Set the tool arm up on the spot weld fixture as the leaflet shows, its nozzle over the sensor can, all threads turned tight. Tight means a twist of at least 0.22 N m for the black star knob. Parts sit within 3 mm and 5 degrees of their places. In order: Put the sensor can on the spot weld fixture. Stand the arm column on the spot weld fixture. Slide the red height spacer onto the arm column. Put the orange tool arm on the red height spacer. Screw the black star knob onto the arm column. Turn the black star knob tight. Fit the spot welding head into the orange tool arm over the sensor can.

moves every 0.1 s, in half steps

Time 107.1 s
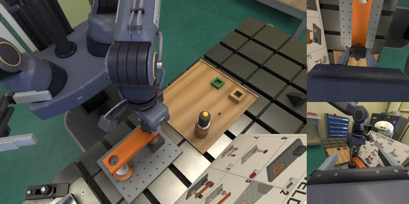C558 R435587302599507514516473405110e354521336 L484623309500600500433500574041e493539383

L499498503500532500500e515510500
L499498503500560500500
L499498503500588500500
L499498503500604500500
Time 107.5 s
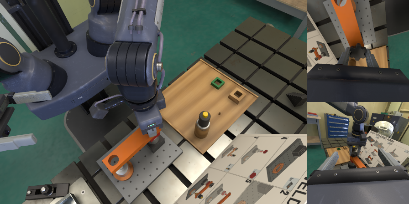C558 R435587302599507514516473405110e354521336 L484623309500600500476500597041e496541384

L499498503500608500500e527522500
L499498503500610500500
L499498503500610500500
L499498504501608502500
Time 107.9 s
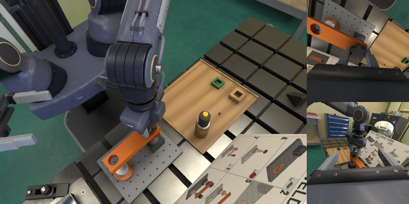C558 R435587302599507514516473405110e354521336 L484623309501600500551500586041e501545383

L499498504501608502500e525526500
L499498504501610502500
L499498504500608500500
L499498504500608500500e523526499
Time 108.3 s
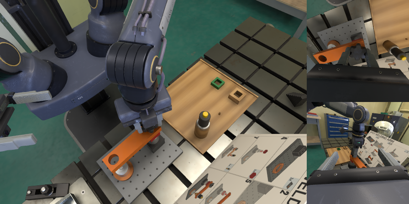C558 R435587302599507514516473405110e354521336 L484623309500600500597500524041e505550383

L499498504501610502500
L499498504501612502500
L499498504501612502500
L499498504500608500500e517528495
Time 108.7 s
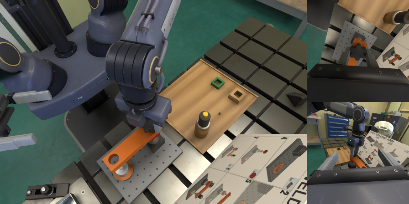C558 R435587302599507514516473405110e354521336 L484623309500600500585500447041e509555383

L499498504500608500500
L501498504503608501500
L501498504503610501500e515528493
L501498504503608501500
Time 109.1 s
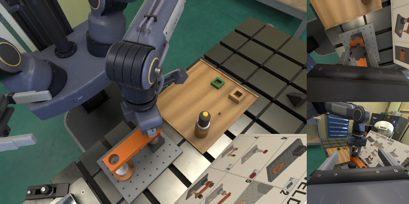C558 R435587302599507514516473405110e354521336 L484623309500600500523500403041e512560382

L499498504500610500500
L499498504500608500500e513528494
L501498504500608500500
L501498504503598501500
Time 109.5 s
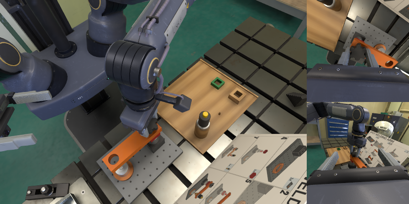C558 R435587302599507514516473405110e354521336 L484623309500600500449500414041e515565381

L501498502502578499500
L501498502502552499500
Le503512497
hold
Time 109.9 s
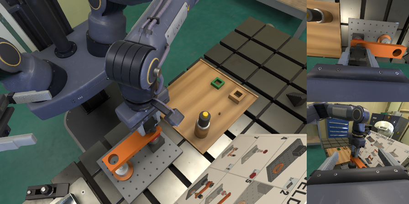C558 R435587302599507514516473405110e354521336 L484623309500600500426500433041e516567381

hold
hold
L501498502500498500500
L501498502500496500521
L501498502502496499500
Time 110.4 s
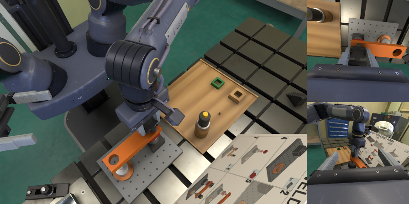C558 R435587302599507514516473405110e354521336 L484623309500600500427500431041e516568381

hold
L501498504500498500500
hold
L499498503
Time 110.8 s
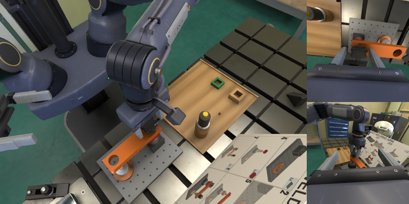C558 R435587302599507514516473405110e354521336 L484623310500600500428500431062e516567381

hold
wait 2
L499482503
L501464502
L505458503494500494500
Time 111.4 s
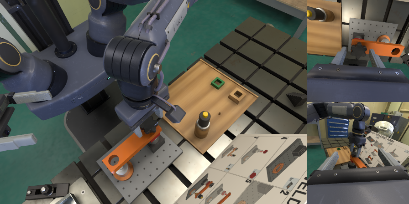C558 R435587302599507514516473405110e354521336 L484620309500600500428500431062e515566381

L513464507488500489497
L530474516482500483500
L548482525478498476500e517474560
L557492528474498472500
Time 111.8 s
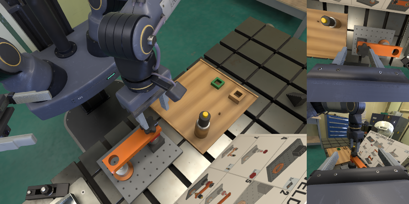C558 R435587302599507514516473405110e354521336 L490614312513599488428501430059e516560389

L559502527473498473500
L559508527473500475500
L558512526473500475500
L555514522473498475500e511494560
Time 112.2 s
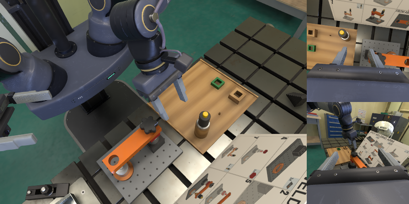C558 R435587302599507514516473405110e354521336 L502615317530590470429501430059e519555404

L555518520475498474500e510498551
L549520516476498476500e509502541
L544520513478498478500
L534520508481500481500
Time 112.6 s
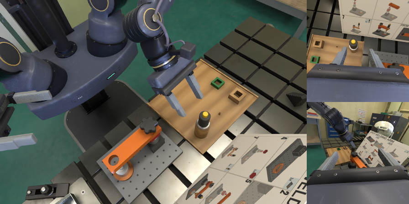C558 R435587302599507514516473405110e354521336 L513620320546577456430500428059e521555414

L528520502484500484500
L520518498488500487500
L511512496491500492500
hold
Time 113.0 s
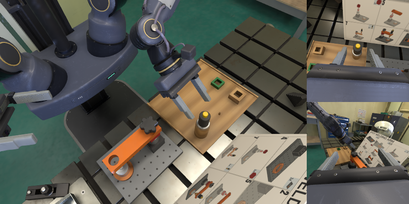C558 R435587302599507514516473405110e354521336 L517623320552568449430500428059e523558415

L501500502497500499500
hold
hold
L508518493
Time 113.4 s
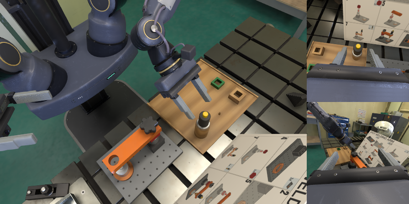C558 R435587302599507514516473405110e354521336 L518624320553567448430500428059e523558415

L516536484e517534480
L519544481e518542477
L518538484500500500484
L515534487
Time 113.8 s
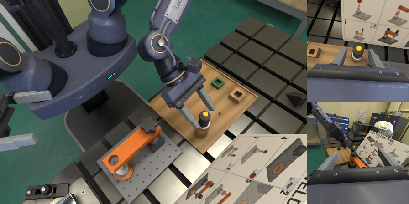C558 R435587302599507514516473405110e354521336 L521632317553568449430500428059e526565411

L509524489
L505512494
hold
hold
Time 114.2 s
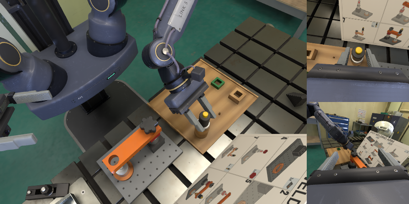C558 R435587302599507514516473405110e354521336 L523635315553568449430500428043e527567409

L499498503500500500460
L499498503500500500460
L499498503499500498470
hold
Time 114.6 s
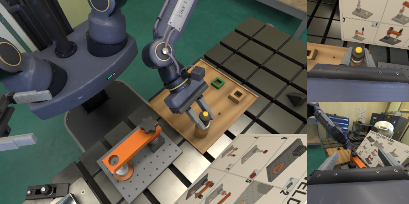C558 R435587302599507514516473405110e354521336 L523635315553567448430500428029e527567409

L500498500500500500500
hold
hold
hold
hold
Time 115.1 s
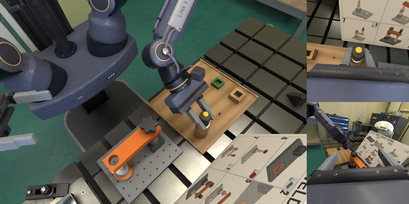C558 R435587302599507514516473405110e354521336 L523635315553568449430500428029e527567409

hold
hold
L498498501
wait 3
L500476500
L500454500e491474511
L498436501e486466517
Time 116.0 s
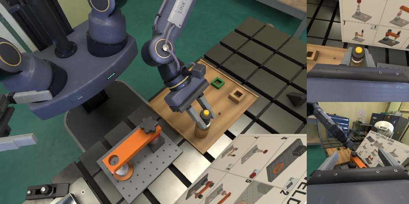C558 R435587302599507514516473405110e354521336 L523631315553568449430500428029e526565410

L499432503e485464519
L496424501500504500500e481460525
L493416498500510500500e478458530
L478410490500518500500e477460528
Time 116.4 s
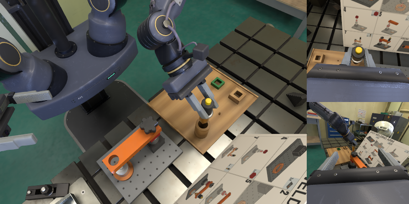C558 R435587302599507514516473405110e354521336 L522616315551568447428500431029e522557415

L460404481500524500500e477462520
L438414471499526498500e482470502
L421428462497528499500e486482481
L409448458500528500500e489490466
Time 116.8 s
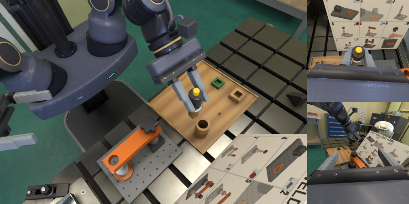C558 R435587302599507514516473405110e354521336 L511599309541567439417500445029e518550416

L402460456500528500500e489496453
L401476454500528500500e491502446
L397486453498528501500e491506438
L395498454500528500500e490510434
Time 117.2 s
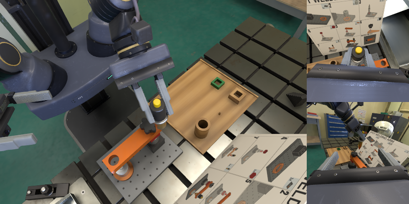C558 R435587302599507514516473405110e354521336 L490593299528568432407500463029e516550405

L399506454500528500500e489514432
L403516457500526500500e487518433
L413520463498524501500e486520437
L426524471498522501500e490522449
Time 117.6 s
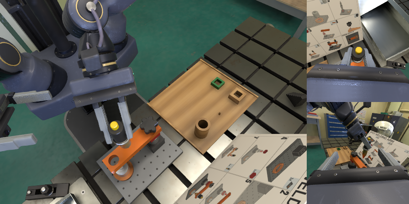C558 R435587302599507514516473405110e354521336 L470597289515568428402501480029e513553391

L445526478498518501500
L465528488500512500500
L479522494500508500500
L492512501
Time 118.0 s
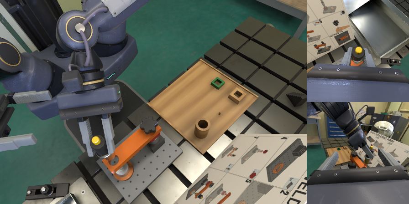C558 R435587302599507514516473405110e354521336 L462602286508568427400501490029e512557385

hold
hold
hold
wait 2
L499512503
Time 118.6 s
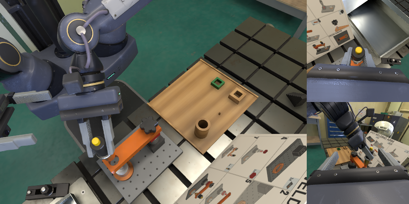C558 R435587302599507514516473405110e354521336 L462603286507568427400501491029e512557384

L499526503
L499532503
L501532502e508520491
L501534502
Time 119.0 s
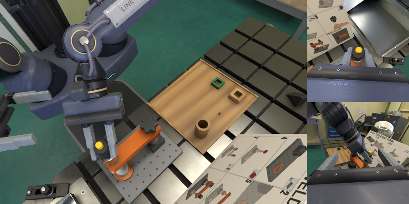C558 R435587302599507514516473405110e354521336 L462609286507568427400501491029e513559383

L501536502
L499536503
L499538503
L499534503e508524491
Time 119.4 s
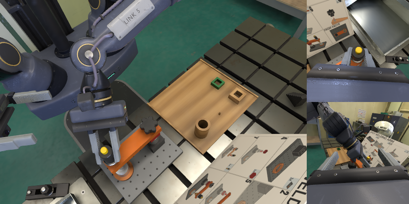C558 R435587302599507514516473405110e354521336 L462617286507568427400501491029e514563381

L499526503
L499512503
L499502503
hold
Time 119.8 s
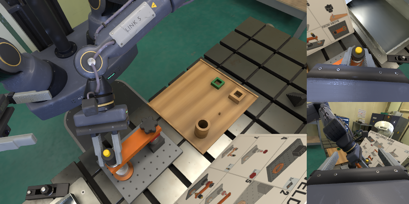C558 R435587302599507514516473405110e354521336 L462621286507568427400501491029e514566380

hold
L501500502501502502521
hold
L501500502498500501500
hold
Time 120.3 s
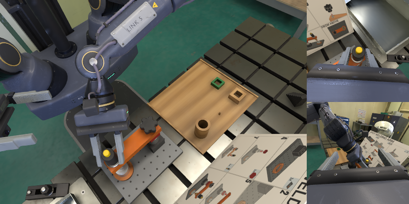C558 R435587302599507514516473405110e354521336 L462621286506568427400500491046e515566380

L499498503
hold
hold
hold
L500482513
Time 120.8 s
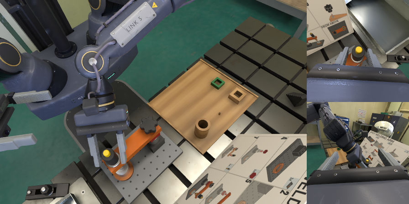C558 R435587302599507514516473405110e354521336 L462621286506568427400500491050e515566380

L499464523
L497442537
L496430545e499456544
L495424550e499456549
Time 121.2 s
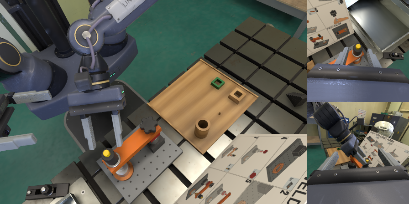C558 R435587302599507514516473405110e354521336 L461609293507567426400500491050e514558387

L496424547e497458551
L497432543e494464546
L496446535
L497462524
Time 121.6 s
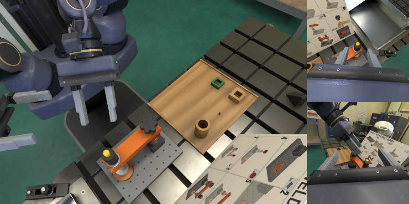C558 R435587302599507514516473405110e354521336 L460596301507567426400500491050e514551397

L499474517
L499486509
hold
hold
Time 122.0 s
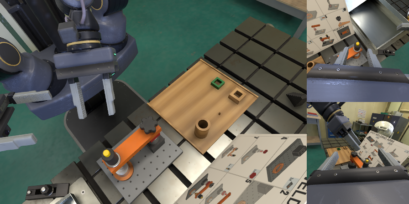C558 R435587302599507514516473405110e354521336 L460594303507567426400500491050e513549400

hold
hold
hold
hold
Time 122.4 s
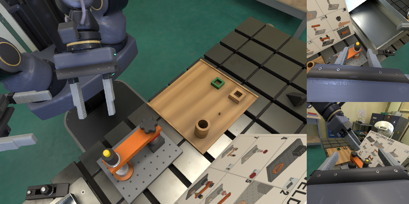C558 R435587302599507514516473405110e354521336 L460594303507567426400500491050e513549400

hold
hold
hold
hold
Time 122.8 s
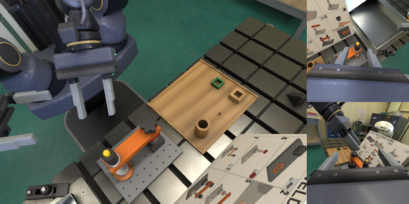C558 R435587302599507514516473405110e354521336 L460594303507567426400500491050e513549400

done
